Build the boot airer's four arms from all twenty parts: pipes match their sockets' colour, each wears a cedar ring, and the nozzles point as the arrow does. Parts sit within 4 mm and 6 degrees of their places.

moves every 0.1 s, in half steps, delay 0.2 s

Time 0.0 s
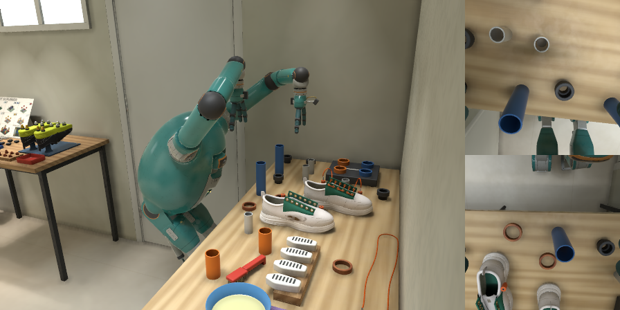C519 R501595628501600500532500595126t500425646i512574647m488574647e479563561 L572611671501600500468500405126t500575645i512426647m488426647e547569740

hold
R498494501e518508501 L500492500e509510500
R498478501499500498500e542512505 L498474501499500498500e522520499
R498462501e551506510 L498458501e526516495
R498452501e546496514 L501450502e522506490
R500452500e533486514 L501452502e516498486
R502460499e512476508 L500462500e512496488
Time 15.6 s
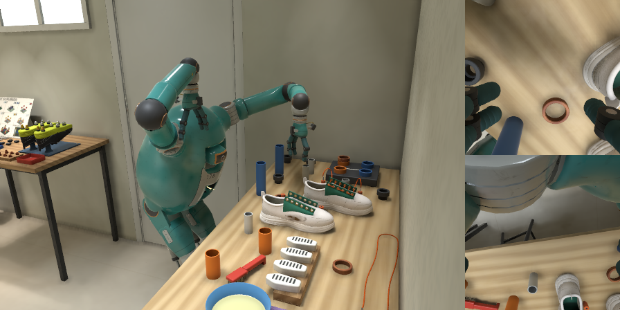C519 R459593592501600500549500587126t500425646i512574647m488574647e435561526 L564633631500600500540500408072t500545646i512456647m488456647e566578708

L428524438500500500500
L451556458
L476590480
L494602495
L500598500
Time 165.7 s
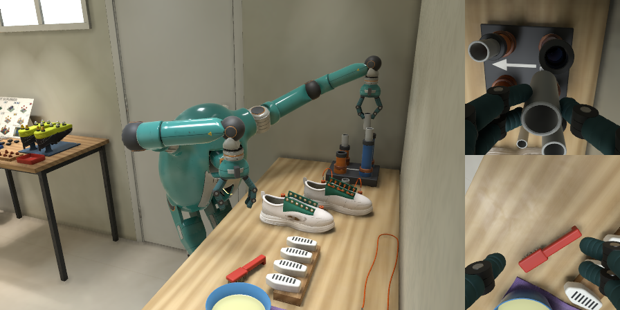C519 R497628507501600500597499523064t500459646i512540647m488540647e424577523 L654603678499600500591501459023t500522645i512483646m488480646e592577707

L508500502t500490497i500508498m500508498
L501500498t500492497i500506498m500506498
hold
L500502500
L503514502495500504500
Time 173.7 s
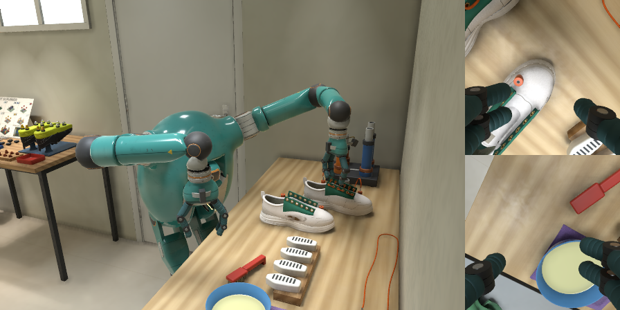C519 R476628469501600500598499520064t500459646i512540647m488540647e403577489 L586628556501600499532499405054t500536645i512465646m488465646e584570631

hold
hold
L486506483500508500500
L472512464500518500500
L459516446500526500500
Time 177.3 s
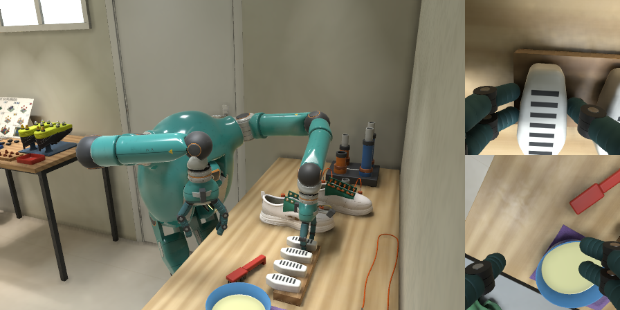C519 R476628469501600500598499520064t500459646i512540647m488540647e403577489 L554666513500600500460500408038t500528646i512473647m488473647e573587583

Lm500499500
Lt500497499i500501499m500503499
Lt500491498i500504499m500507499
Lt500486496i500508497m500510497
L500496500t500485496i500510497m500511497
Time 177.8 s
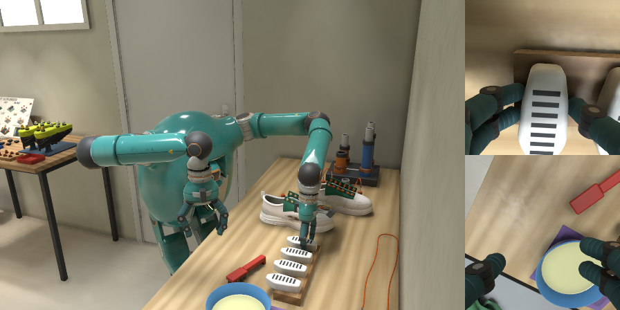C519 R476628469501600500598499520064t500459646i512540647m488540647e403577489 L554666513500600500459500409037t500529646i512477647m488474647e573587583

L500482500i500511497m500511497
L500466500
L500458500
L503454504i500510497
L510442524
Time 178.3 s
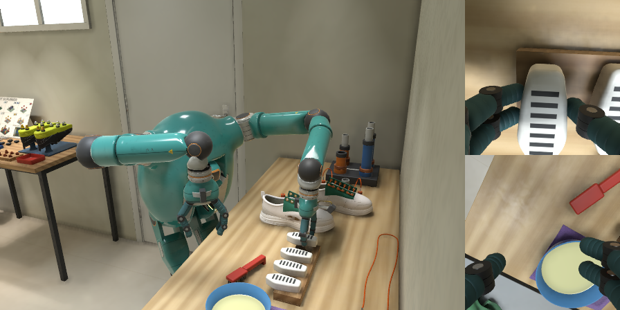C519 R476628469501600500598499520064t500459646i512540647m488540647e403577489 L554661513500600500460500409034t500527645i512477646m488474646e573585583

L518430546
Re500502500 L526424562e524452565
L530428571
L533434579
L532442583
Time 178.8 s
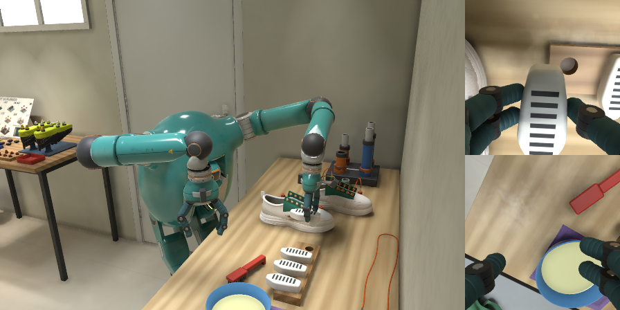C519 R476628469501600500598499520064t500459646i512540647m488540647e403577489 L558643524500600499460499408034t500527645i512477646m488474646e577576594

L537452588
L538462593501500498500
L539474596
L540484599e507500601
L540488599
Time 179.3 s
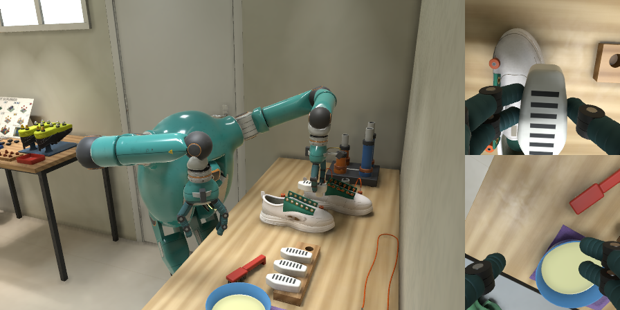C519 R476628469501600500598499520064t500459646i512540647m488540647e403577489 L567630546500600499460499409034t500527645i512477646m488474646e583570619

L540488599
L540488599
L540488599
L540488599
L540488599
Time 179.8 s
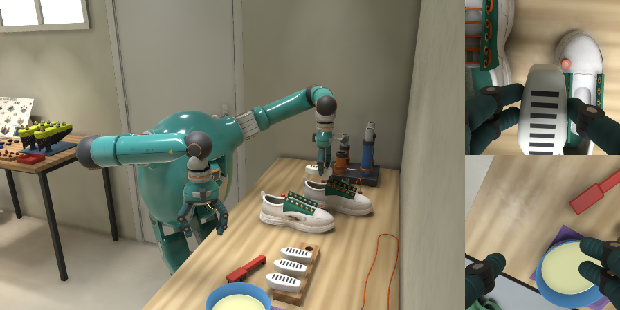C519 R476628469501600500598499520064t500459646i512540647m488540647e403577489 L579626576500600499460499409034t500527645i512477646m488474646e583573648

L540488599
L540488599
L540488599e463534573
L540488599501500498500e463536564
L540488599
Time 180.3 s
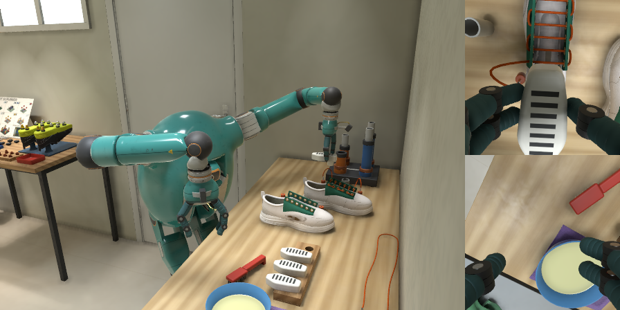C519 R476628469501600500598499520064t500459646i512540647m488540647e403577489 L590623604499600499460499409034t500527645i512477646m488474646e575580673

L540488599e457512550
L540490599e449492548
L538488598e449478541
L538486598503500499500e451470533
L540488599e455466526
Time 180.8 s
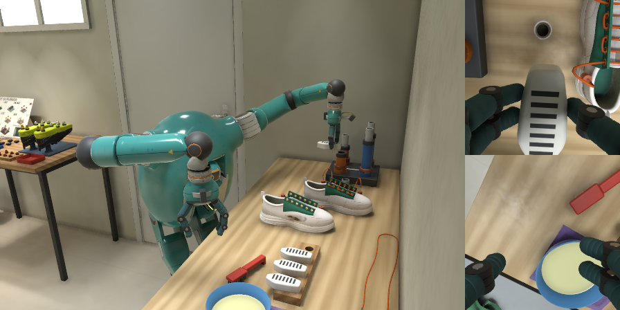C519 R476628469501600500598499520064t500459646i512540647m488540647e404578488 L600621629500600499460499409034t500527645i512477646m488474646e563585689

L541488597e463478519
L541488597e470482513
L540488599e477482508
L542486600
L540488599
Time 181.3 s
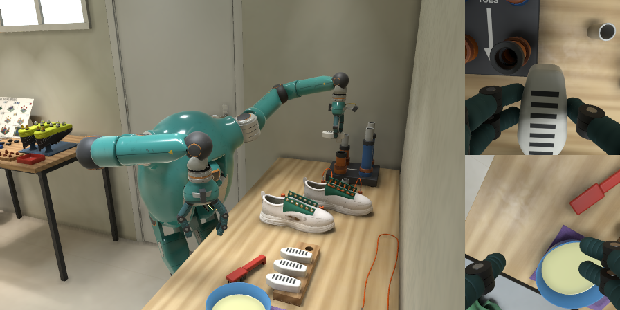C519 R476628469501600500598499520064t500459646i512540647m488540647e403578488 L613617659500600500460500408034t500527645i512477646m488474646e552578696

L541490597
L539490596e509486487
L538490591e517484482
L530496571
L521502550
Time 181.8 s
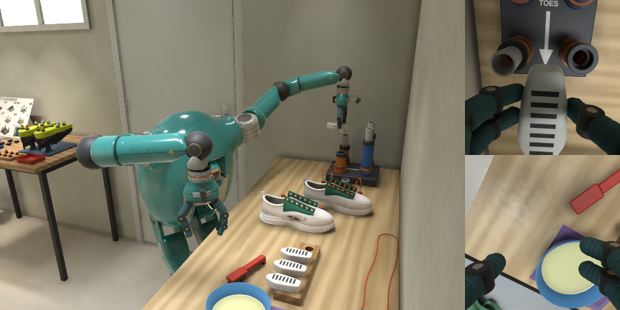C519 R476628469501600500598499520064t500459646i512540647m488540647e403577489 L624614686499600500460500408034t500527645i512477646m488474646e551575695

L512502525
L503500506
hold
hold
L505508496
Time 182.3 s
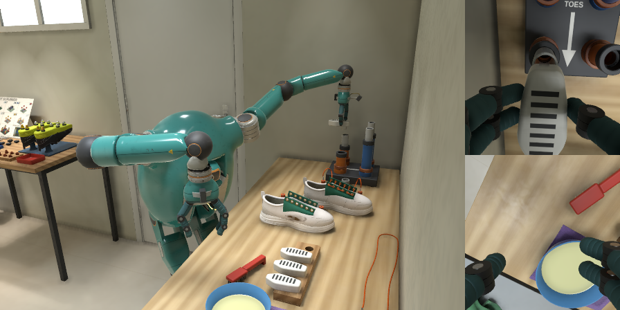C519 R476628469501600500598499520064t500459646i512540647m488540647e403577489 L627614695500600500460500409034t500527645i512477646m488474646e555574692

L510514494502498501500
L511516492503498504500
L509516496
L505518498
L500520500
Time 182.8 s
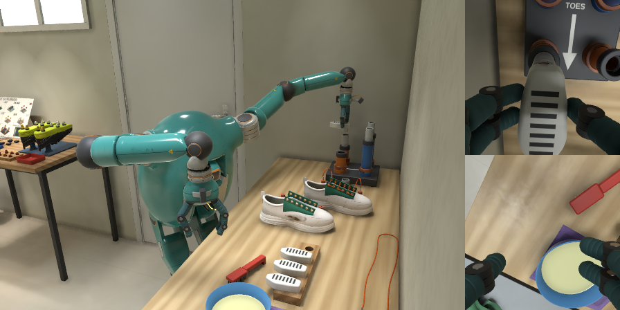C519 R476628469501600500598499520064t500459646i512540647m488540647e403577489 L629617694498600502461501408034t500527645i512477646m488474646e557574691

L498522499
L498522499498498499500
L499520502497498496500
L499516502497500494500
L497510501497500494500
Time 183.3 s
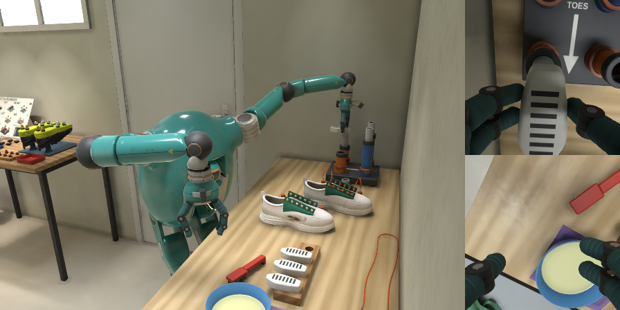C519 R476628469501600500598499520064t500459646i512540647m488540647e403577489 L629623694499600501461500408034t500527645i512477646m488474646e556576692

L497506501498500495500
hold
hold
hold
Lt500493499i500505499m500506499
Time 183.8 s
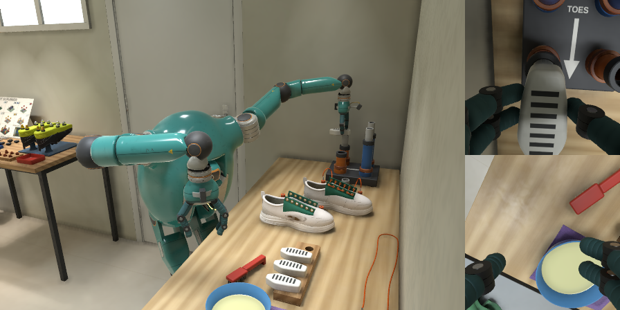C519 R476628469501600500598499520064t500459646i512540647m488540647e403577489 L629625694503600499461501408034t500527645i512477646m488474646e553576694

Lt500499500i500501500m500501500
Lt500501500i500498500m500498500
Lt500502500i500497500m500497500
Lt500504500i500496500m500496500
Lt500508500i500490500m500492500
Li500490500
hold
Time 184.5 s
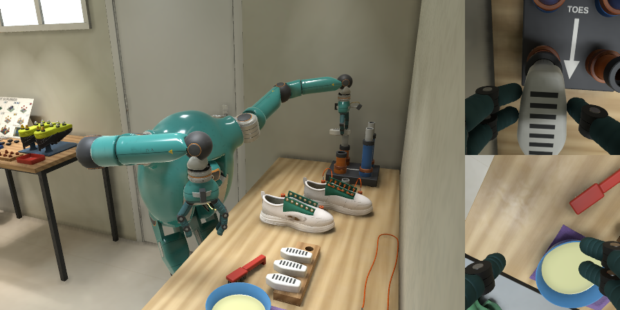C519 R476628469501600500598499520064t500459646i512540647m488540647e403577489 L629625694503600499461501408041t500531646i512474647m488471647e553576694

Lt500502500
hold
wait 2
L499500502497500496500t500495500i500505500m500505500
L498500504496500495500
L498498504496500495500t500495500i500505500m500505500
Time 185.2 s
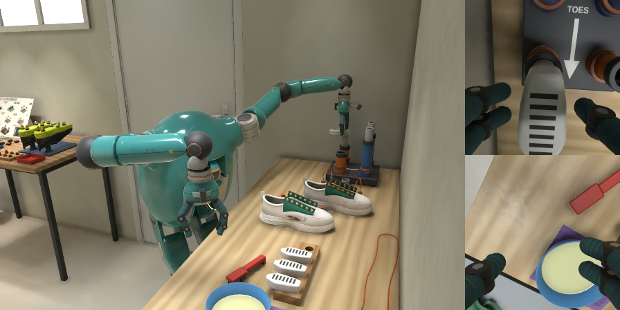C519 R476628469501600500598499520064t500459646i512540647m488540647e403577489 L629625694503600499461501408055t500537646i512465647m488465647e553576694

L499498502496500495500t500494500i500505500m500505500
L498500499497500496500t500494500i500505500m500505500
L500500500t500494500i500505500m500505500
L503498499503500504500t500494500i500505500m500505500
L504498497505500507500t500499500i500505500m500501500
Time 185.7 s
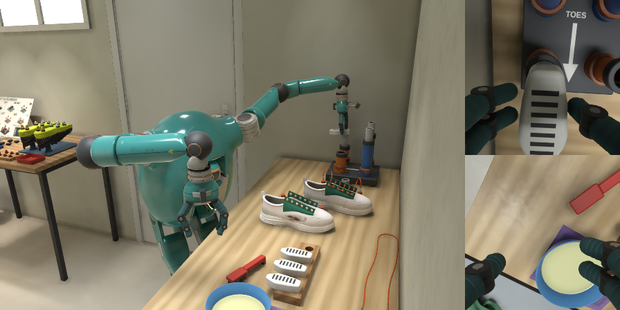C519 R476628469501600500598499520064t500459646i512540647m488540647e403577489 L629625695507600496461499408043t500530646i512471647m488471647e550577696

L504498497504500509500i500505500
L504494497504500509500t500495498i500502499m500504499
L503488499503500506500t500488497i500505498m500508498
L501484498t500484495i500508497m500511497e511502492
L500478500t500485495i500510497m500512497e506502497
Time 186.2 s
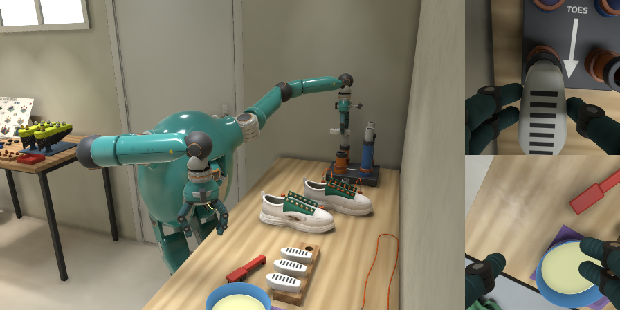C519 R476628469501600500598499520064t500459646i512540647m488540647e403577489 L629624694501600499461500408037t500528646i512476647m488473647e555576693

L500474500
L497472501500502500500
L495474502
L488480505
L484486509502502501500
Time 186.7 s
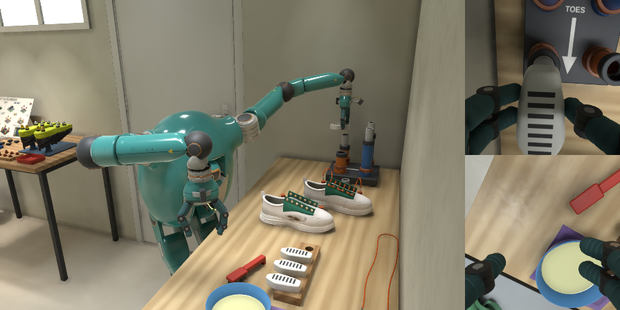C519 R476628469501600500598499520064t500459646i512540647m488540647e403577489 L629618694500600500461500408034t500525645i512475646m488473647e556575692

L487494507
L495498502500500500500
L500500500
hold
L501502498
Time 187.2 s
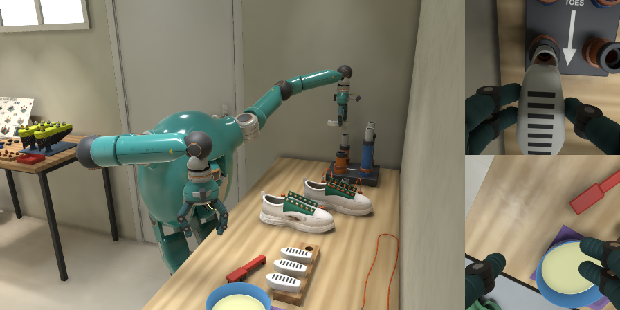C519 R476628469501600500598499520064t500459646i512540647m488540647e403577489 L626615696500600500460500408034t500525645i512475646m488473647e554574693

L507506495502500501500
L514512491505502503500
L514514491505502503500
L511514492505502503500
L506518497
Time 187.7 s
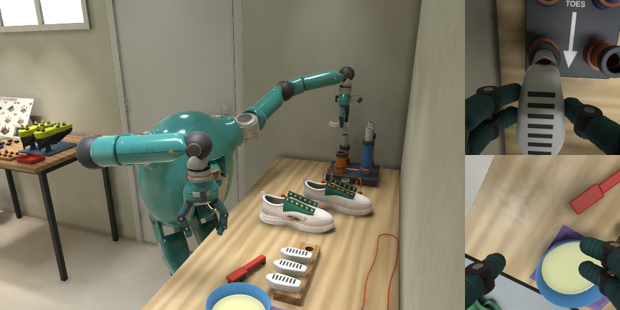C519 R476628469501600500598499520064t500459646i512540647m488540647e403577489 L628616694499600503459502409034t500525645i512475646m488473647e556574691

L503522499
L500522500
L497520501499500497500
L497518501498500495500
L497516501497500494500
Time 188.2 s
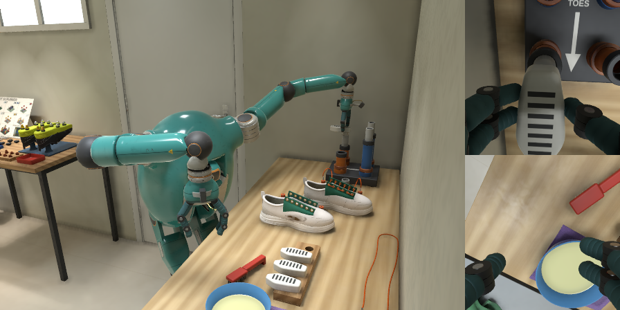C519 R476628469501600500598499520064t500459646i512540647m488540647e403577489 L630622694498600504459503409034t500525645i512475646m488473647e557575691

L497512501497500494500
L499506502
L500502500499500497500
hold
hold
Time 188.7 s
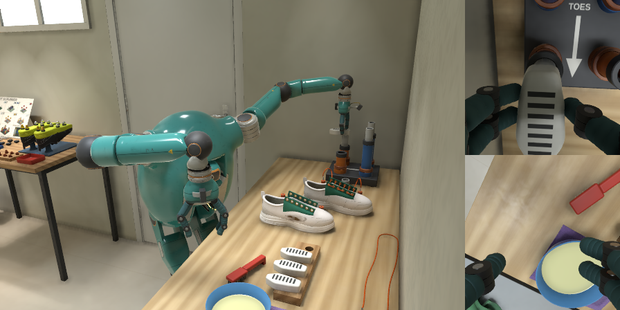C519 R476628469501600500598499520064t500459646i512540647m488540647e403577489 L629625694503600502459503409034t500525645i512475646m488473647e553576694

Lt500490498i500508498m500510498
Lt500497499i500503499m500503499
Lt500501500i500499500m500499500
Lt500502500i500498500m500498500
Lt500503500i500496500m500497500
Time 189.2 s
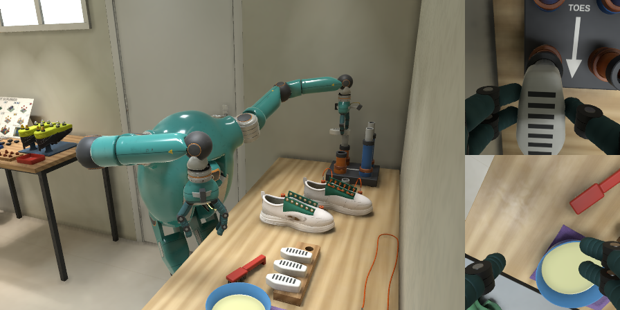C519 R476628469501600500598499520064t500459646i512540647m488540647e403577489 L629625694503600502459504409035t500526646i512475646m488473647e553576694

Lt500504500i500496500m500496500
Lt500509500i500491500m500492500
Li500493500m500494500
Lm500496500
hold
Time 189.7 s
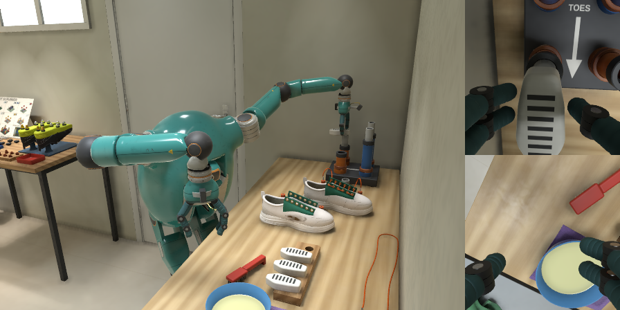C519 R476628469501600500598499520064t500459646i512540647m488540647e403577489 L629625694503600502459504409048t500533646i512468647m488467647e553576694

hold
hold
L499498502495498497500t500495500i500505500m500505500
L497498505491498495500
L498498508491498495500t500495500i500505500m500505500e490512510
L499498506493498496500t500495500i500505500m500506500
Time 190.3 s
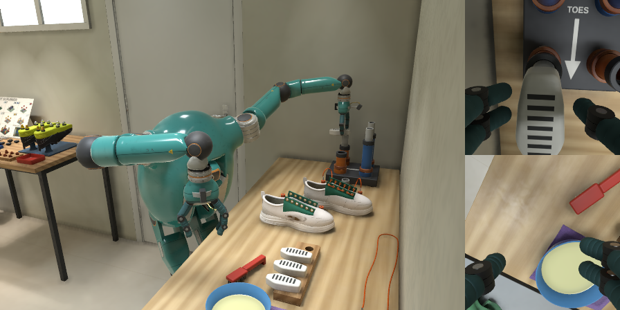C519 R476628469501600500598499520064t500459646i512540647m488540647e403577489 L629625694505600500460502409051t500534646i512467647m488466647e553576695

L499500502t500495500i500505500m500506500
L500500500499498497500t500495500i500505500m500506500
L499500497501490498500t500495500i500505500m500506500
L497502496501482498500t500500499i500505500m500501500
L499502497501480498500i500505500
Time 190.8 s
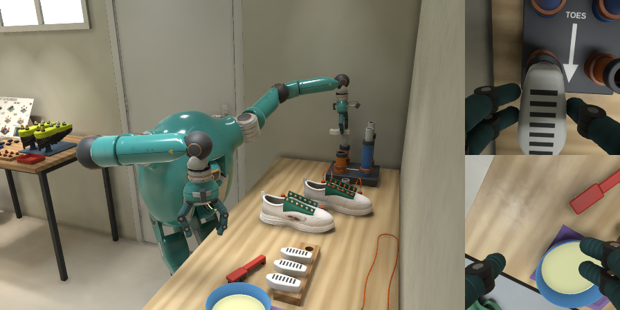C519 R476628469501600500598499520064t500459646i512540647m488540647e403577489 L629625695508600496461499408038t500528646i512473647m488473647e551578697

L499502497501478498500t500496499i500501500m500504499
L500500496500478500500t500490498i500503499m500508498
L500500496499480502500t500485497i500507498m500511497
L504500497502488505500t500485496i500509497m500512497
L504498500502496510500i500510497
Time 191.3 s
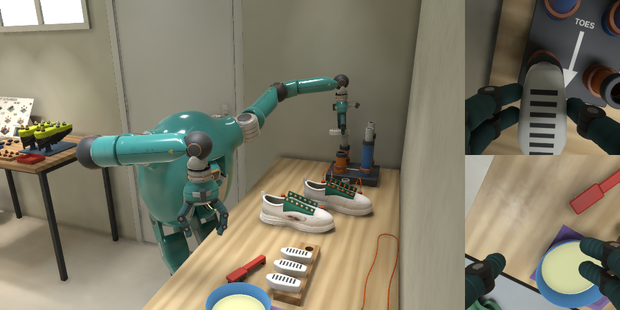C519 R476628469501600500598499520064t500459646i512540647m488540647e403577489 L629625694509600498479500402036t500528645i512476647m488474647e549576697

L504496497501500512500
L504494497502500510500
L503488499502500505500
L500484500501502503500
L499478502501504503500
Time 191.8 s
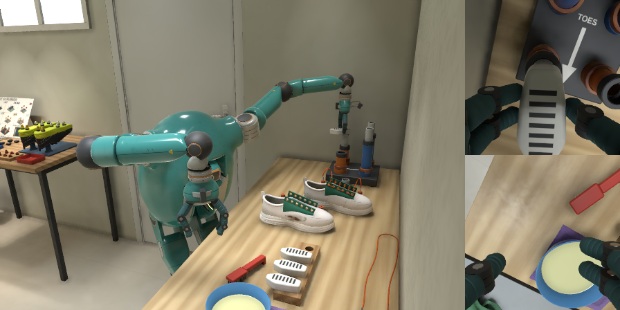C519 R476628469501600500598499520064t500459646i512540647m488540647e403577489 L629624693501600500485500401034t500526645i512476647m488474647e554575693

L502474501499508502500
L502478501500512500500
L499480502500516500500
L494482503500520500500e498502504
L490484506500524500500e494504506
